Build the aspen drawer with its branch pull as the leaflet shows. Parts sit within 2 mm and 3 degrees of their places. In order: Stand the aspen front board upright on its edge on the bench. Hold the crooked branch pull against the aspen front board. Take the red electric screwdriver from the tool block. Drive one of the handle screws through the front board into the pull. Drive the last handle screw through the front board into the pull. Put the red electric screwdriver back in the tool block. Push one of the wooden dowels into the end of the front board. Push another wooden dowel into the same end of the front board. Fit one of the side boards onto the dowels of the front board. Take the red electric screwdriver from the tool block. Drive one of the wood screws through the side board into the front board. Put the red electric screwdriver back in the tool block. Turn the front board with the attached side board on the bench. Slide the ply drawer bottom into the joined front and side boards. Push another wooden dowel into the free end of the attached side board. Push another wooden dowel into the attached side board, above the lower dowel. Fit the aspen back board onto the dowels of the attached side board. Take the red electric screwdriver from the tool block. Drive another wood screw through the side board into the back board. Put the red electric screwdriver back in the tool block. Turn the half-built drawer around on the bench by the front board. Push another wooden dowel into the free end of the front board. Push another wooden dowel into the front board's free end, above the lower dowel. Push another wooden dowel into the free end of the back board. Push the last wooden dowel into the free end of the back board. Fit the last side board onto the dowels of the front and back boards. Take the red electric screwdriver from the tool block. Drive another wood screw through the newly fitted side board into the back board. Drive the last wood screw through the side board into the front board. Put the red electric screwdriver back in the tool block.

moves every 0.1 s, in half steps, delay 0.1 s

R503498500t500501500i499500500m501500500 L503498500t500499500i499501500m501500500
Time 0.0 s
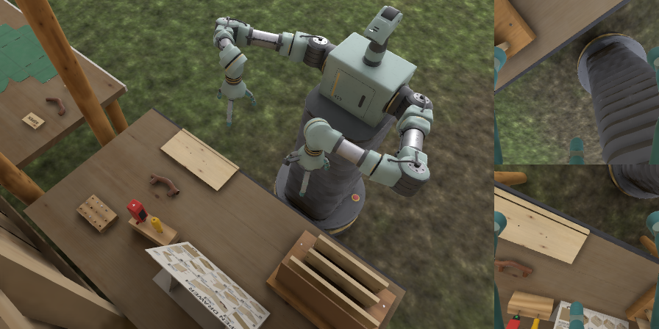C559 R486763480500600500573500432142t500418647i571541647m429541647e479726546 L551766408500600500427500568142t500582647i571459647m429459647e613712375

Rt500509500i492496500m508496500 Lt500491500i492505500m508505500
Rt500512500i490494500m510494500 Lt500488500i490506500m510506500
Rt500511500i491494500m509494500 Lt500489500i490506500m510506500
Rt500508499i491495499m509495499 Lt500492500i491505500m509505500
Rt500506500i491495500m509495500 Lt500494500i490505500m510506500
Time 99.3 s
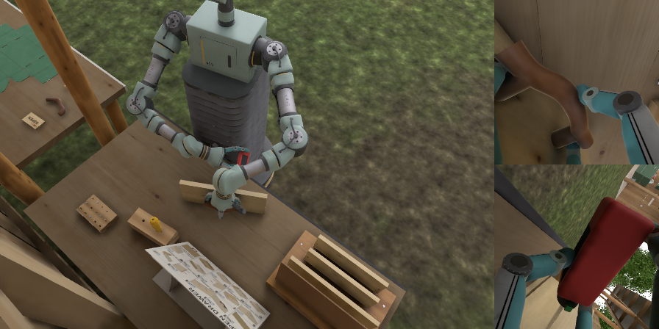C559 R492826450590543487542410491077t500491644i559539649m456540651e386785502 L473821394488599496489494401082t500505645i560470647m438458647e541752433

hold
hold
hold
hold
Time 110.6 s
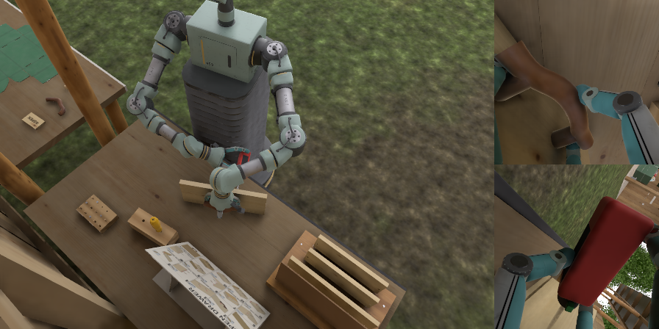C559 R492825450589543487542410488077t500491644i559538650m457541651e386785501 L473820394492600495489494401082t500505645i560471647m438458647e539751433

hold
hold
hold
R493492490
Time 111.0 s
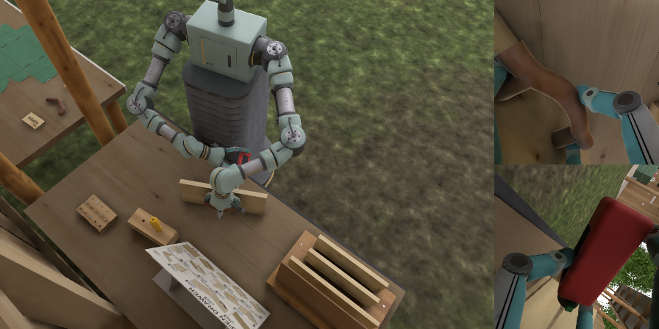C559 R492825450589543488542410488077t500491644i559538650m457541651e386785501 L473820394492600495489494401082t500505645i559471647m437458647e539751433

R494492492
hold
hold
hold
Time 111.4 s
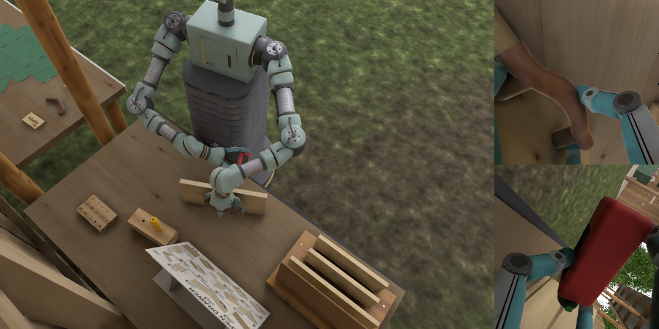C559 R492825450589543488542410488077t500491644i559538650m457541651e386785501 L473820394492600495489494401081t500505645i559472647m437458647e539751433

R494492492497504499500
hold
hold
hold
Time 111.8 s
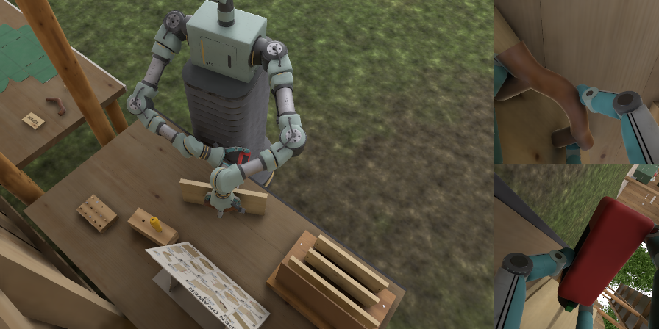C559 R492825450589543487541410488077t500491644i559539650m457541651e386785501 L473820394492600495489494401081t500505645i559472647m437458647e539751433

hold
hold
hold
hold
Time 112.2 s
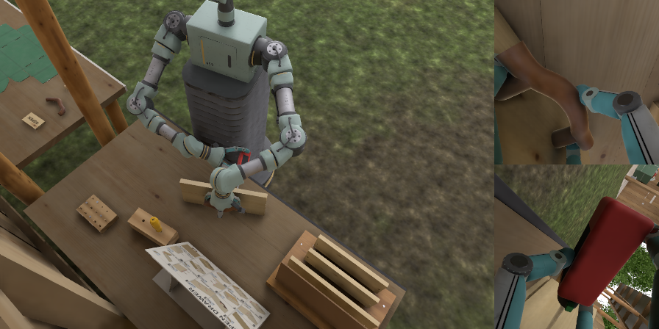C559 R492825450589543487541410488077t500491644i559538650m457541651e386785501 L473820394492600495490494401081t500505645i559472647m437458647e539751433

hold
hold
hold
hold
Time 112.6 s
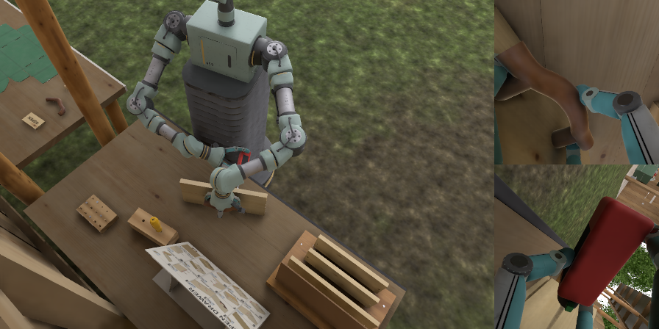C559 R492825450589543487541410488077t500491644i559538650m457541651e386785501 L473820394492600495490494401081t500505645i559472647m437458647e539751433

hold
hold
hold
hold
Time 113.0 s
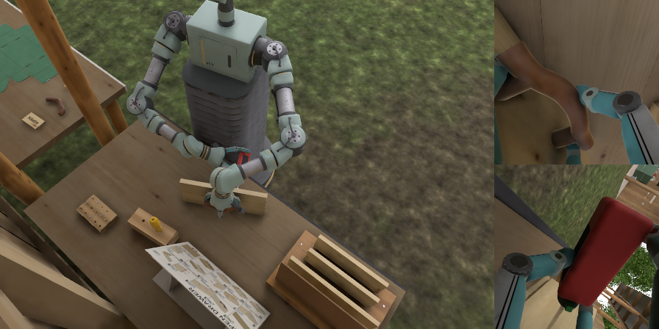C559 R492825450589543487541410488077t500491644i559538650m457541651e386785501 L473820394492600495490494401081t500505645i559472647m437458647e539751433

hold
hold
hold
hold
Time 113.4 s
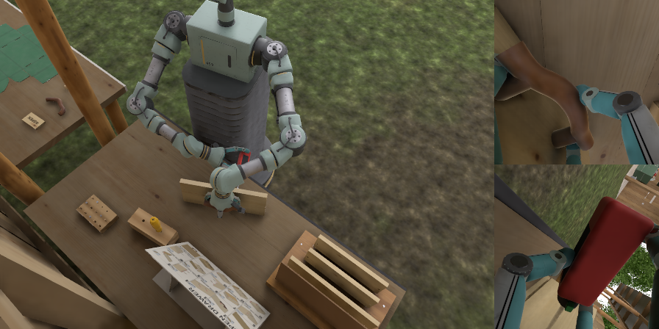C559 R492825450589543487541410488077t500491644i559538650m457541651e386785501 L473820394492600495490494401081t500505645i559472647m437458647e539751433

hold
hold
hold
hold
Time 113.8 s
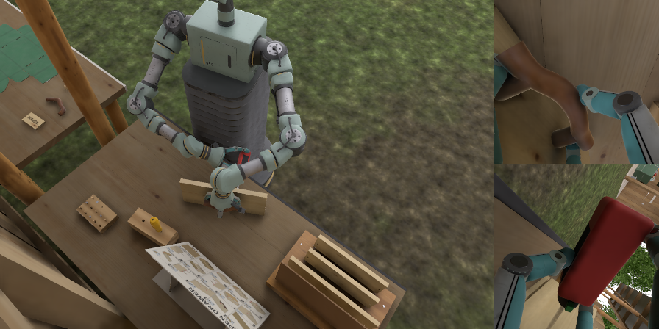C559 R492825450589543487541410488077t500491644i559538650m457541651e386785501 L473820394492600495490494401081t500505645i559472647m437458647e539751433

hold
hold
hold
R493492494 L500502509500498500500
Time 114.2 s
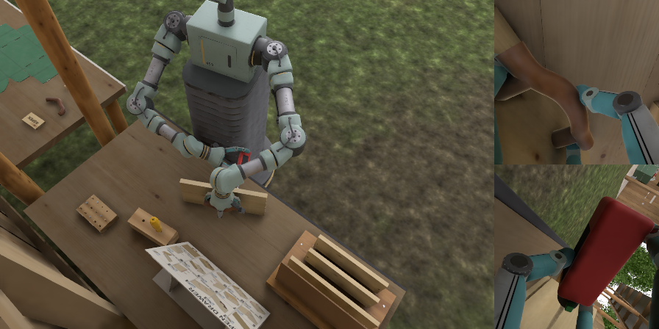C559 R492825450589543487541410488077t500491644i559538650m457541651e386785501 L473820394492600495490494401081t500505645i559472647m437458647e539751433

R495492498500502500500 L498502505501502502500
R496492500500500500500 L497502504501504502500
R496492502 L496502500501506502500
R498492505 L496502500500508500500
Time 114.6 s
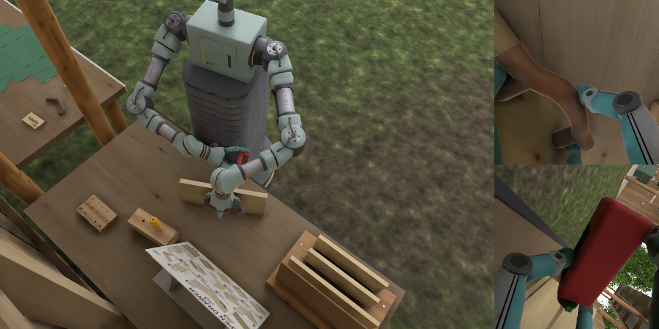C559 R492825450589543487541410488077t500491644i558539650m456541651e386785501 L473820394491599496488495401081t500505645i558470647m437459647e539751433

R499492507500500500500 L495500498
R499494507
L496498500497502499500
L496498502
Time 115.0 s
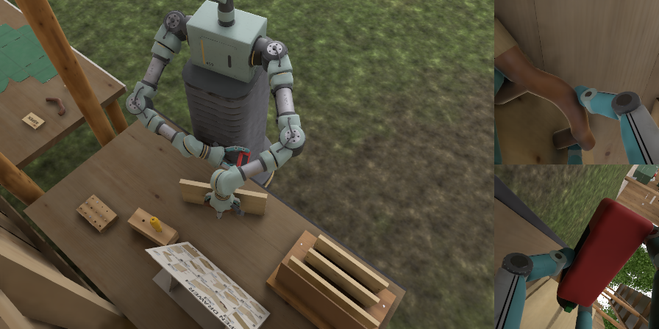C559 R492825450589543488542410488077t500491644i557539650m456540651e386784501 L473820394491600497484496401081t500503644i557466647m436460647e538751433

hold
hold
L496498502500500500500
L496500502
R500494500 L496500500502500499500
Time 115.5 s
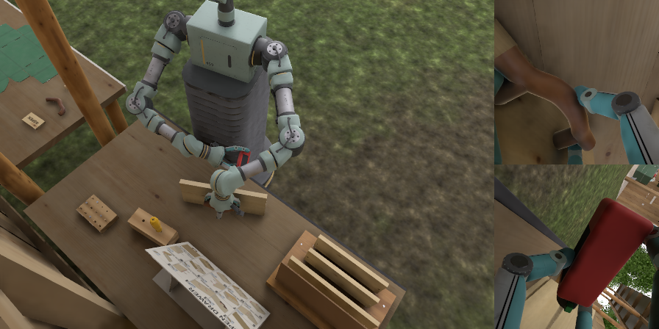C559 R492825450589543488542410488077t500491644i557539650m456540651e386784501 L473820393491600497484496401081t500503644i557466647m436460647e538751433

L496500500
R500494500502500499500 L496500500502500499500
R500494500 L496500500502500499500
R500494500 L496500500502500499500
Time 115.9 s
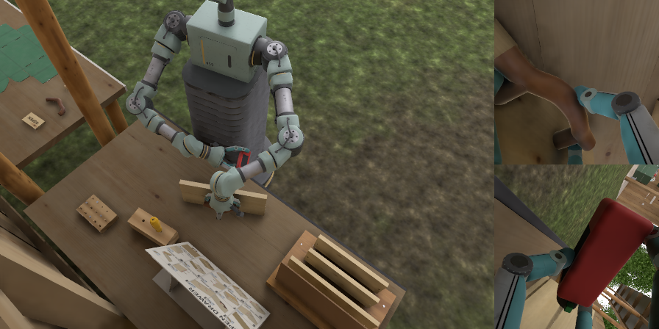C559 R492825450589543488542410487077t500491644i557539650m456540651e386784501 L473821393491600499484498401081t500503644i557466647m436460647e537751432

L496500500502500499500
R501494502499502498500 L497498499502500499500
R501492502
R501494502 L496498502
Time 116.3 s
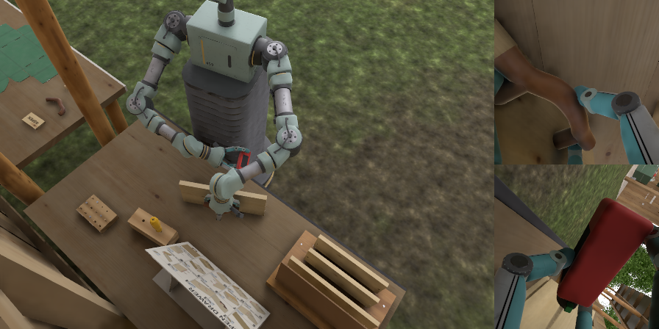C559 R492824450589543488542410487077t500491644i557539650m456540651e386784501 L473821393491600501483500401081t500503644i557466647m436460647e535751432

L496498502
R501496502500500500500
hold
hold
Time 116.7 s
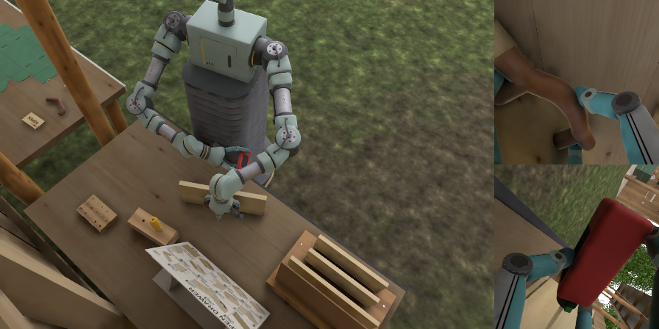C559 R492824449590543487541410487077t500491644i557539650m456540651e386784501 L473821392491600502483501401081t500503644i557465647m436460647e535751432

hold
R496496502
R497496499
R496496497
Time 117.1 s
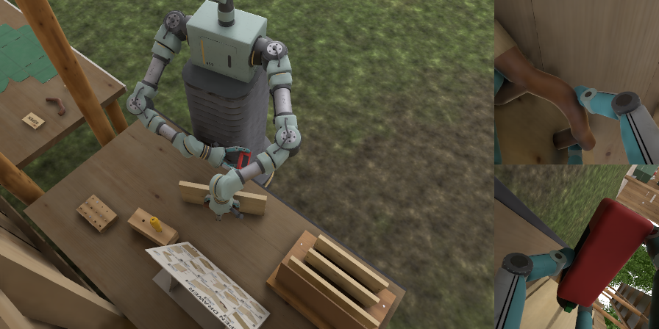C559 R492824449590543487541410486077t500491644i557539650m456540651e386784500 L473821392491600502483501401081t500503644i557465647m436460647e535751432

hold
R497496499 L497496504499498498500
R497496499 L498496505499496498500
R496496497 L499496507
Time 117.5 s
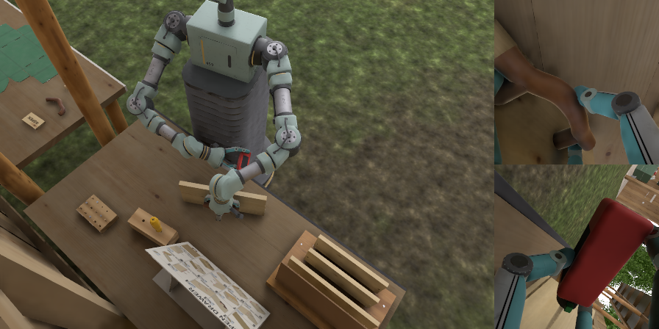C559 R492824449590543487541410486077t500491644i557539650m456540651e386784500 L473821392491600502483501401081t500503644i557465647m436460647e535751432

R496494497500502500500 L499498507498494501500
R498494496 L502498508
L502498508499494503500
R500492496 L502500508500496504500
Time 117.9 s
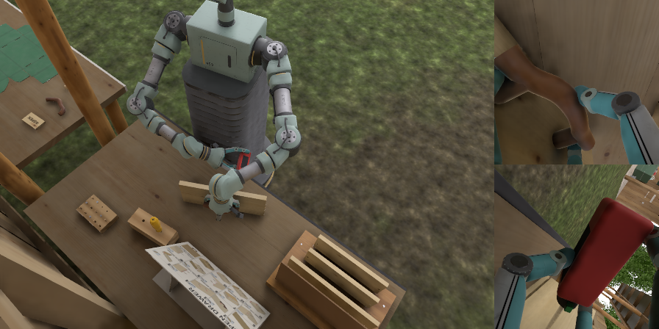C559 R492824449590543488541410486077t500491644i557539650m456540651e387784500 L473821392492600502485501401081t500504644i558467647m436459647e535751432

hold
R497490495 L502502508500496504500
R497490495 L502502508500496504500
L502502508501496506500
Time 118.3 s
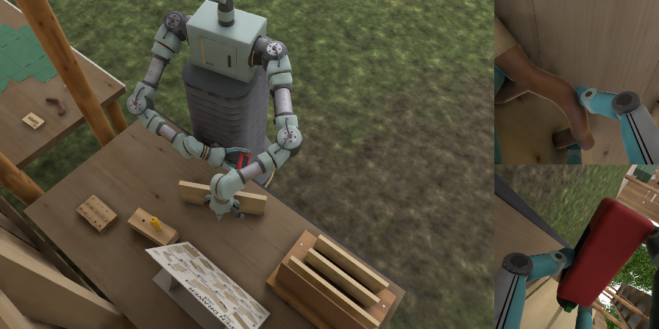C559 R492824449589543487541410486077t500491644i557539650m456540651e387784500 L473821393490600502486500401081t500504644i558468647m436459647e536752432

R496492495497502499500 L500502509501496506500
R494492496
hold
R492492497
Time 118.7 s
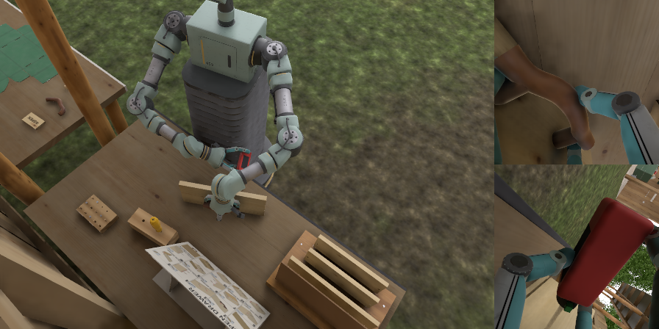C559 R492824448590543487541410486077t500491644i557539650m456540651e387784500 L473822393489599502486500401081t500504644i558468647m436459647e536752433

R492494497 L500500509502496504500
hold
R491496495
hold
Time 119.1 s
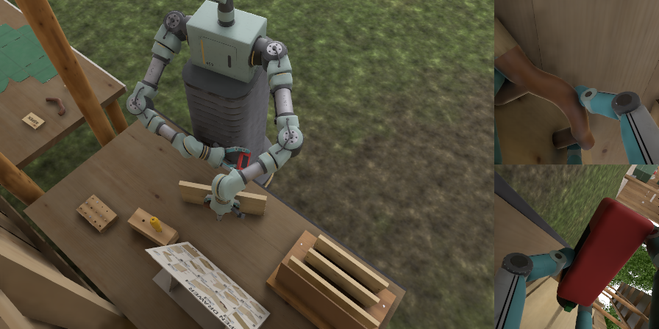C559 R492824449590543487541410486077t500491644i557539650m456540651e386784500 L473822393488599502486501401080t500503644i558469647m436459647e536752433

R491496495
hold
R491498495
hold
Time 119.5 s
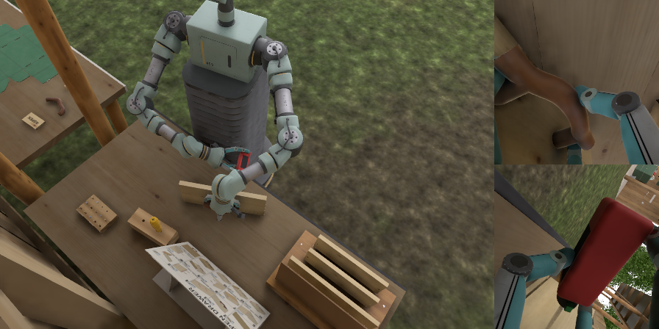C559 R492824449590543488541410487076t500491644i557539650m456540651e386784500 L473822393488599503486501401080t500503644i558469647m436459647e536752433

R494498496
R494498496
R496498495
R496500495 L502500508
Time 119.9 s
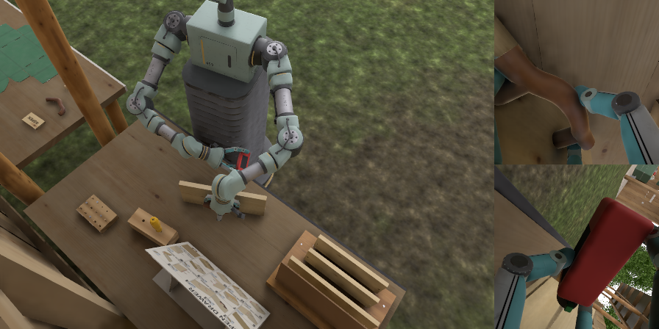C559 R492824449590542487541410487076t500491644i557539650m456540651e386784501 L473822393488599503486501401080t500503644i558469647m436459647e536752433

hold
hold
R497498495
R497498495
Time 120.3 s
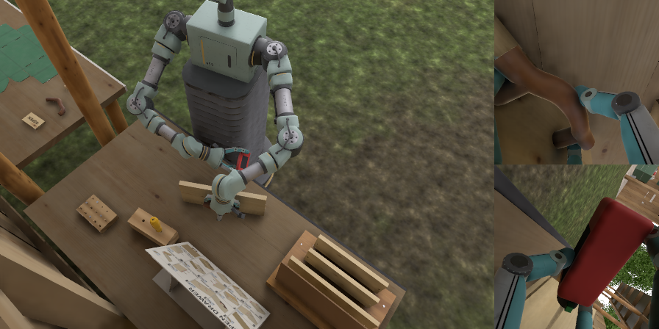C559 R492825449590542487541410487076t500491644i558539650m456540651e386785501 L473822393488599503486501401080t500503644i558469647m436459647e537752433

R497498495
R497498495
R497498495
R499498494
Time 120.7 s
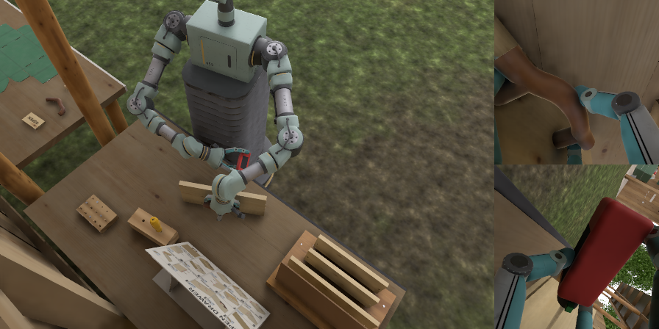C559 R492825449590542487541410487076t500491644i558539650m456540651e387785501 L473822393488599503486501401080t500503644i557469647m436459647e537752433

hold
R500496496
hold
hold
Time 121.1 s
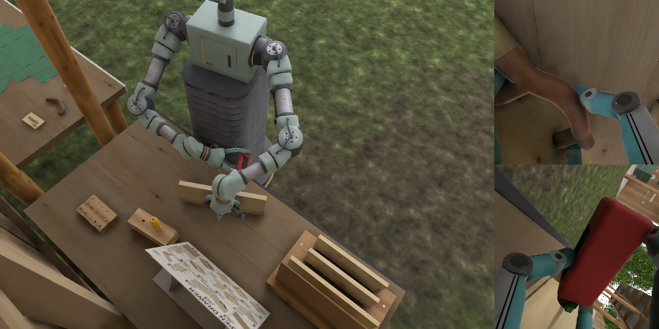C559 R492825448590542487541410487076t500491644i558539650m456541650e387785501 L473822393488599503486501401080t500503644i557469647m436459647e537752433

R497494495
R499494494
hold
R499494494
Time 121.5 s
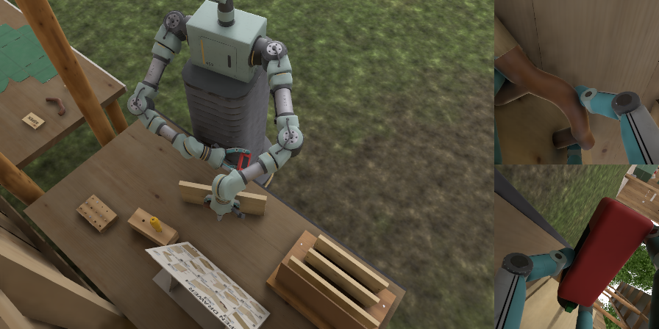C559 R493825448590542487541410487076t500491644i558539650m456541651e387785501 L473822393488599503486501401080t500503644i557469647m436459647e537752433

R497492495
hold
R497492495
R497492495
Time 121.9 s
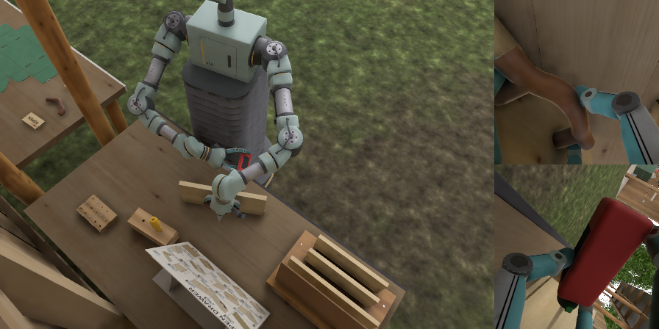C559 R493825448590542486541410487076t500491644i558539650m456540651e387785500 L473822393488599503486501401080t500503644i557469647m436459647e537752433

R497490495
hold
R496490495
hold
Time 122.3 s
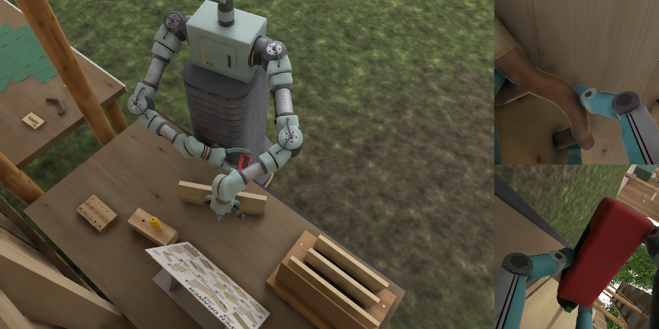C559 R493825448590542486541410486076t500491644i557539650m456540651e387784500 L473822393488599503486501401080t500503644i557469647m436459647e537752433

R493492494 L501500511499496503500
R492494493 L501500511499494503500
R490494493
R492496493498502501500 L501500511
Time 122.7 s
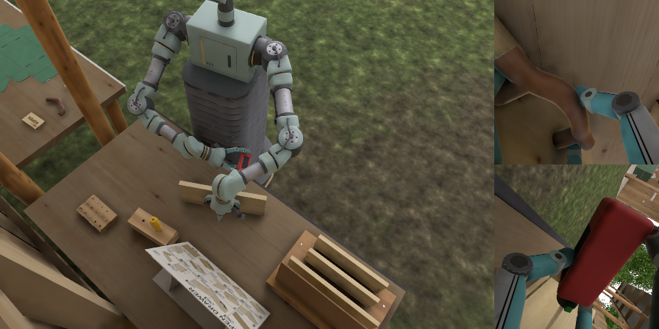C559 R493824448590542487541410486076t500491644i557539650m456540651e387784500 L473822393488599502487500401080t500504644i558469647m436459647e537752433

R491496491 L501500513502494504500
hold
R493496490 L502500514501492502500
R492496488 L502500514501492502500
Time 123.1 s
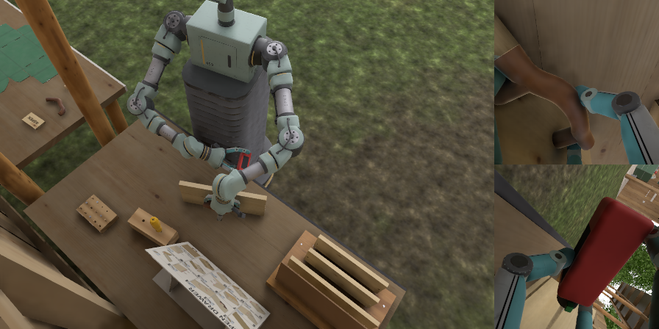C559 R492825448589543487541410486076t500491644i558539650m456540651e387784500 L473822393487599502488500401080t500504644i558470647m437459647e537753433

L502500514501492502500
R492494488 L502502514501492502500
hold
hold
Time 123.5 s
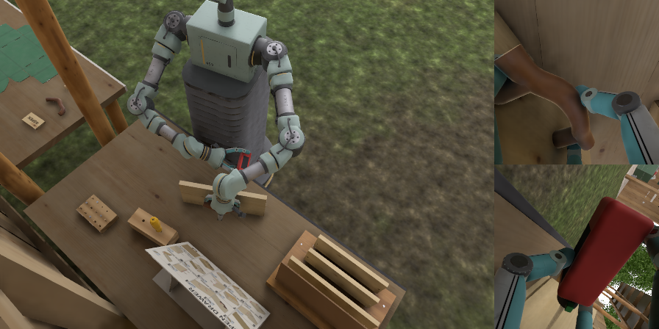C559 R492825448589543487541410487076t500491644i558539650m456540651e387784500 L473821393487599502489500401079t500504644i558472647m437459647e538753433

hold
hold
hold
hold
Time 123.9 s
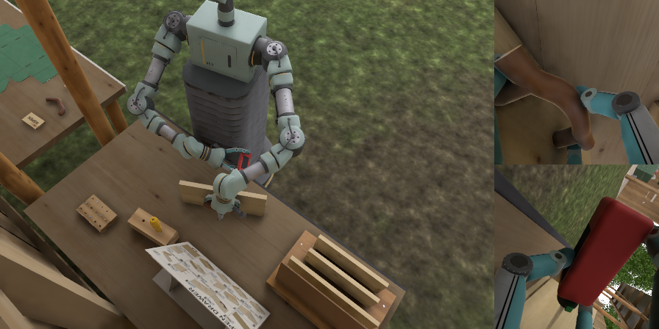C559 R492825448589543487541410487076t500491644i558539650m456540651e387784500 L473821393487599502489500401079t500504644i557473647m437459647e538753433

hold
R494494492
hold
hold
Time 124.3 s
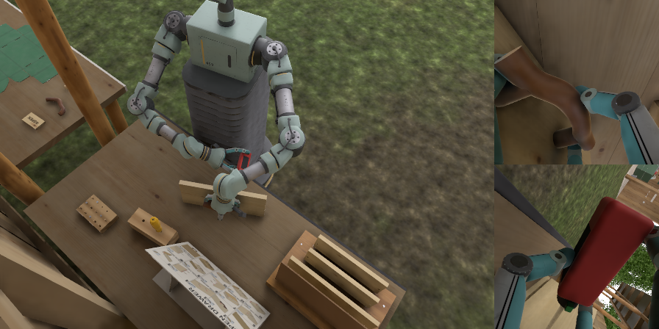C559 R492825448589543487541410487076t500491644i558539650m456540651e387784500 L473821393487599502489501401078t500503644i557474647m436460647e538753433

hold
hold
R494492492
hold
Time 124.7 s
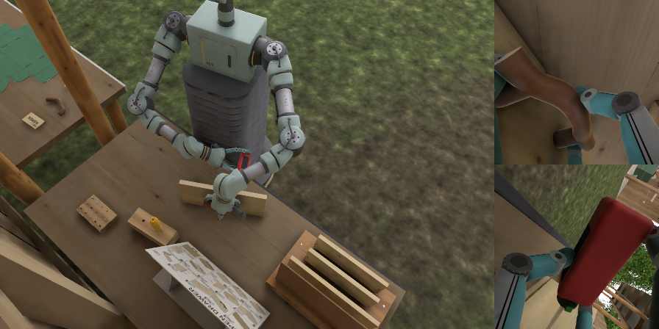C559 R492825448589543487541410486076t500491644i558539650m456540651e387784500 L473821393487599502490501401078t500503644i557474647m436460647e538753433

hold
R494494492
hold
hold
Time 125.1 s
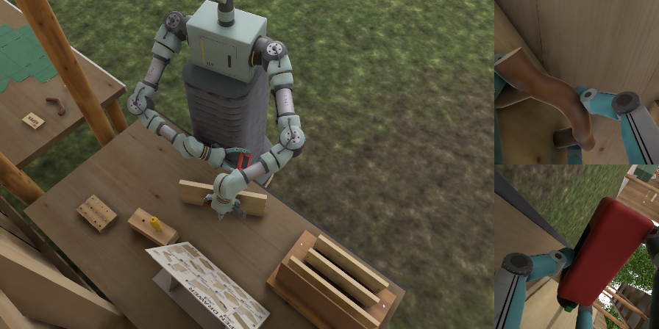C559 R492825448589543487541410486076t500491644i558539650m456540651e387784500 L473822393486599502490501401077t500503643i556474647m436460647e538753433

hold
hold
hold
hold
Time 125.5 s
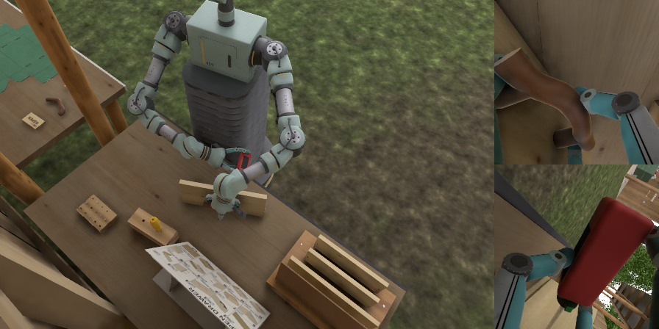C559 R492825448589543487541410486076t500491644i557539650m456540651e387784500 L473821393486599502490501401077t500502643i556474647m436460647e538753433

hold
hold
hold
hold
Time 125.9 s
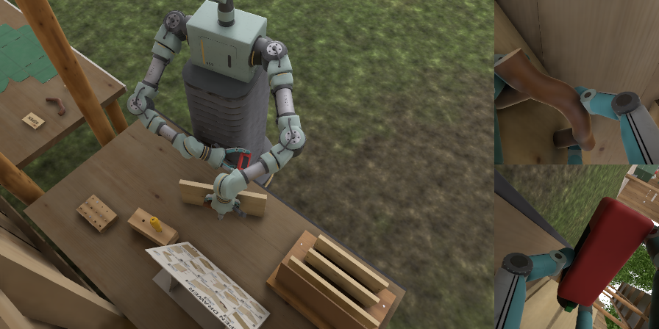C559 R492825448589543487541410486076t500491644i557539650m456540651e387784500 L473822393486599502490501401077t500502643i556474647m436460647e538753433

hold
hold
hold
hold
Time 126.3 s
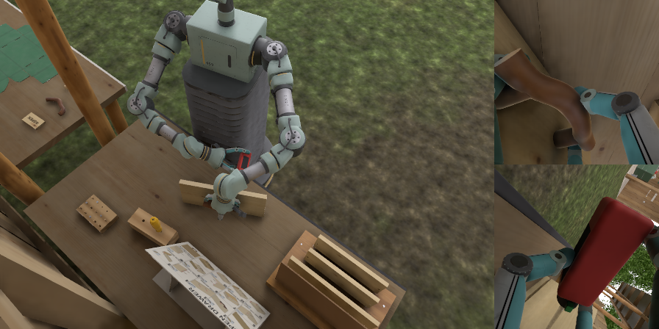C559 R492825448589543487541410486076t500491644i557539650m456540651e387784500 L473822393486599502490501401077t500502643i556474648m436460647e538753433

hold
hold
hold
hold
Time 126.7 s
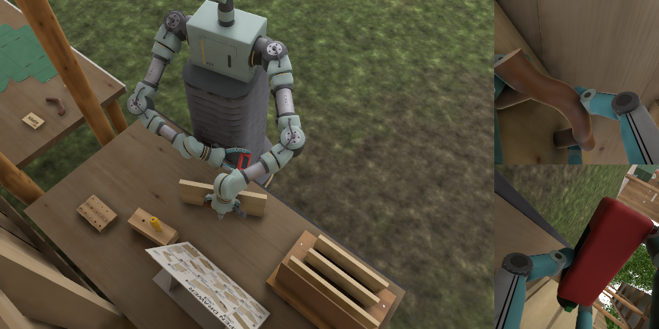C559 R492825448589543487541410486076t500491644i557539650m456540651e387784500 L473822393486599502490501401077t500502643i556474648m436460647e538753433

hold
hold
hold
hold
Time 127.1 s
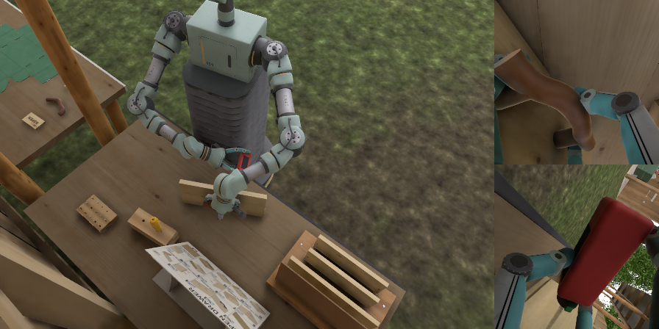C559 R492825448589543487541410486076t500491644i557539650m456540651e387784500 L473822393486599502490501401076t500502643i556475648m436460647e538753433

R494492496 L499500507498498496500
R495490498 L497498504497502495500
R496490502500500500500 L496498502497504495500
R497492504 L496498497498506496500
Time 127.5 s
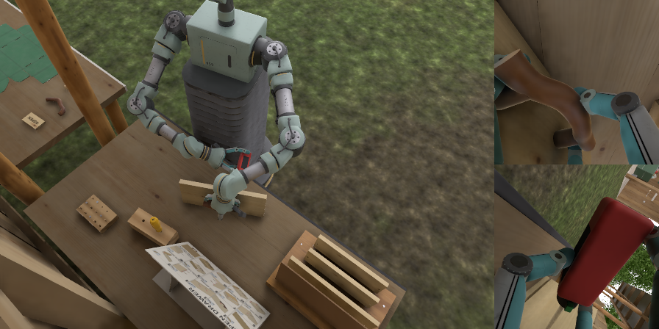C559 R492825448589543487541410486076t500491644i557539650m456540651e387784500 L473821393487599503489501401076t500502643i555474648m436460647e538753433

R498494505500498500500 L496500497496508497500
R499494507 L496500495497508499500
hold
R499496507
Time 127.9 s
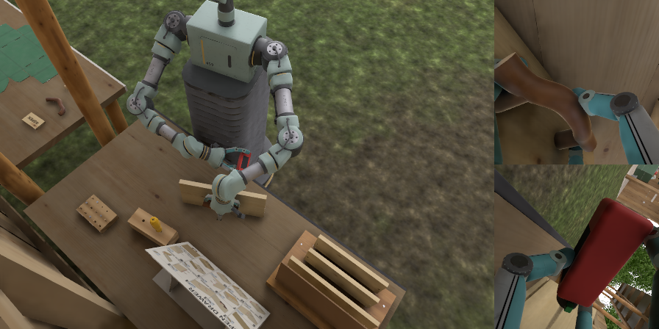C559 R492824449589543487541410486076t500491644i557539650m456540651e386784500 L473822393488599503484501401076t500500642i554469647m434461647e536752433

hold
hold
hold
L498498501
